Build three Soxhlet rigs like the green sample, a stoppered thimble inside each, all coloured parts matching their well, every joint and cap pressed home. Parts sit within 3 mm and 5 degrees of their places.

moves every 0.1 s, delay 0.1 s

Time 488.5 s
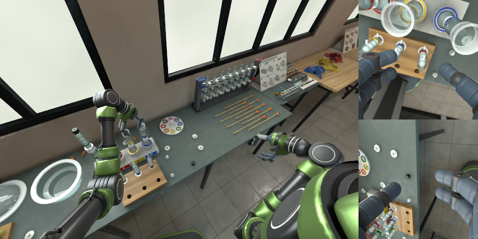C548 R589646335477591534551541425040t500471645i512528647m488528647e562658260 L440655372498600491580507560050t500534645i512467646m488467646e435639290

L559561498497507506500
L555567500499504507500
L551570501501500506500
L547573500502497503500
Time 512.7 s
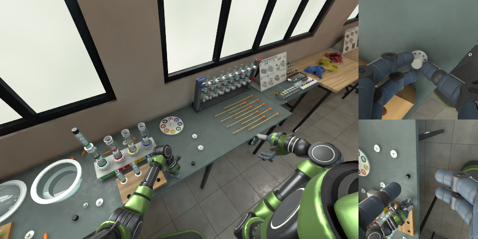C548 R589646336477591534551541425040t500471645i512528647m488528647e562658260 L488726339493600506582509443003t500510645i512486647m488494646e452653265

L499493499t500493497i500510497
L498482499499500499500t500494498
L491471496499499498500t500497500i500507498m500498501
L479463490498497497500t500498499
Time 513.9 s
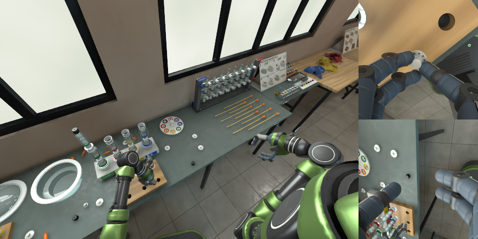C548 R589646336477591534551541425040t500471645i512528647m488528647e562658260 L453711322496600500595503470001t500510645i512487647m488497644e441659242

L426502456499470504500
L426504456500468505500
L429507456500467505500
L434511458500467506500
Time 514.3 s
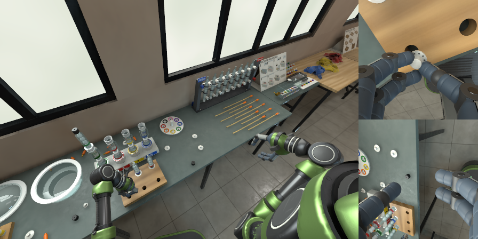C548 R589646336477591534551541425040t500471645i512528647m488528647e562658260 L429711309493600498600507502000t500510645i512487647m488498644e442660229

L445513464500470505500
L458514473501475503500
L473511482502483502500
L485507490
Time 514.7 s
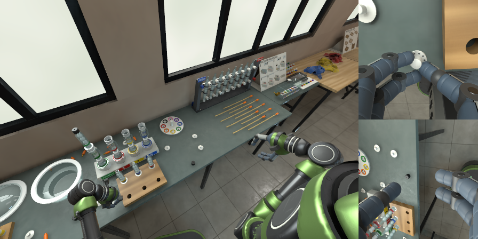C548 R589646336477591534551541425040t500471645i512528647m488528647e562658261 L412715298491599496594510533000t500510645i512487647m488498644e447659222

L494503495501496501500t500495498i500508497m500499500
Lt500498499i500506498m500497501
hold
hold
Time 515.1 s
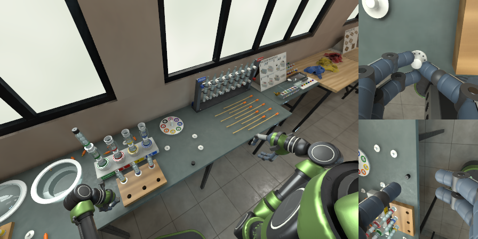C548 R589646336477591534551541425040t500471645i512528647m488528647e562658261 L410716297490599496592510538002t500510645i512487647m488496645e448659221

B499503500
B496512500
B491524500
B485537499
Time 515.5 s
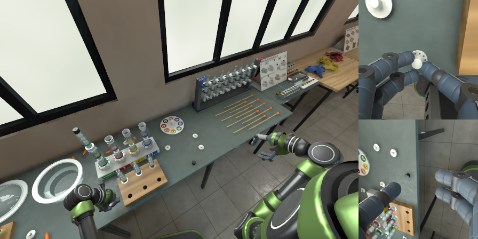C548 R588646335476591534551541425040t500471645i512528647m488528647e561658260 L409716296490599496592511538003t500511645i512487647m488495645e448659221

B481548499
L496500497 B479556499
B477560500
B477561500
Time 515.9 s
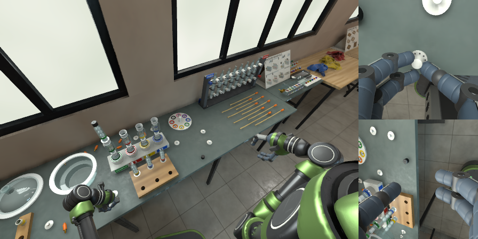C548 R588645335477591534551541425040t500471645i512528647m488528647e564659262 L409716296490599497592510538003t500511645i512487647m488495645e451659223

B477559499
B480554499
B483545499
B487535500
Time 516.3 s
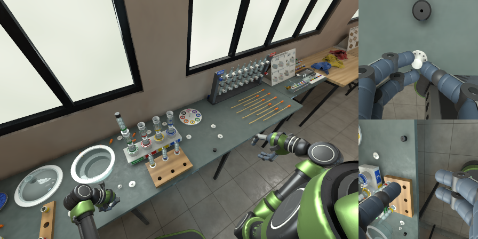C548 R589646336477591534551541425040t500471645i512528647m488528647e565658262 L410716297490599497592510538003t500511645i512487647m488495645e451659223

B491523500
hold
hold
hold
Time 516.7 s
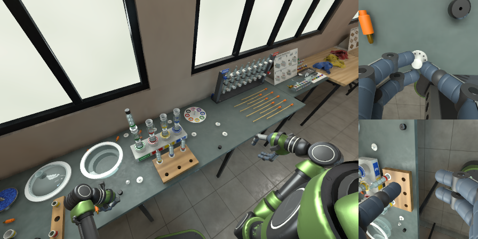C548 R590645336477591534551541425040t500471645i512528647m488528647e564659262 L411717297491600497592510538003t500511645i512487647m488495645e450659222

hold
hold
hold
hold
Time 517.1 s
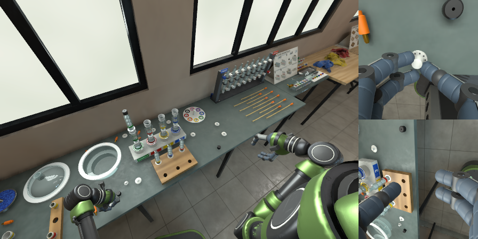C548 R589646336477591534551541425040t500471645i512528647m488528647e561658260 L409716296490599496592511538003t500511645i512487647m488495645e448659221

hold
hold
hold
hold
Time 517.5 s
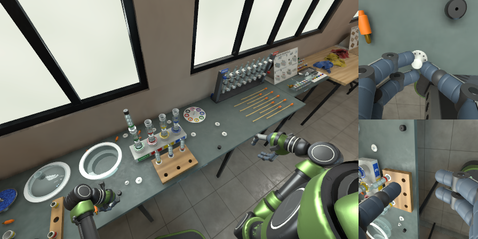C548 R589646336477591534551541425040t500471645i512528647m488528647e562658261 L410716297490599496592510538003t500511645i512487647m488495645e448659221

hold
hold
L491497495500495499500
L481494491499489498500
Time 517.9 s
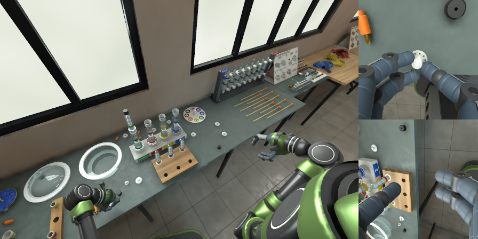C548 R589646336477591534551541425040t500471645i512528647m488528647e562658261 L410716297490599496592510538003t500511645i512487647m488495645e448659221

L465489484499481498500
L451485478498475498500
L440482473498471500500
L435481469498469501500t500496499
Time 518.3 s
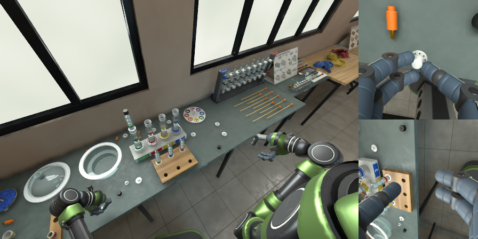C548 R589646336477591534551541425040t500471645i512528647m488528647e562658261 L399713292494600494582509556003t500511645i512487647m488495645e448659224

L432480467498469502500i500507498m500501500
L432479466499469502500t500495498i500508497
L431479465500470503500t500494498m500502499
L432479465500471503500t500493497i500509496m500502499
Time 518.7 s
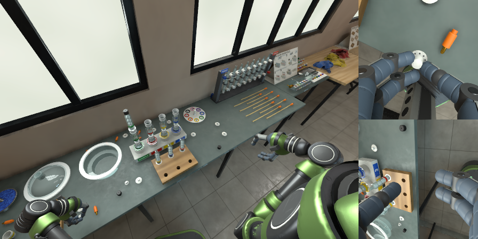C548 R589646336477591534551541425040t500471645i512528647m488528647e562658261 L378707283496599490559510580002t500510645i512487647m488496645e444660229

L434482466501472503500t500492497i500510496m500503499
L439487467501473503500t500493497
L449498472502476501500
L460508477502480500500
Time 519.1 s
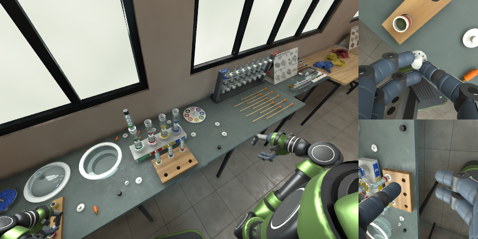C548 R589646336477591534551541425040t500471645i512528647m488528647e562658261 L357702272496599491532510594000t500510645i512487647m488498644e435660234

L475516486501487499500
L488519492500492500500t500494498i500509497m500499500
L496514497t500497499i500507497m500498501
Lt500498499i500506498m500497501
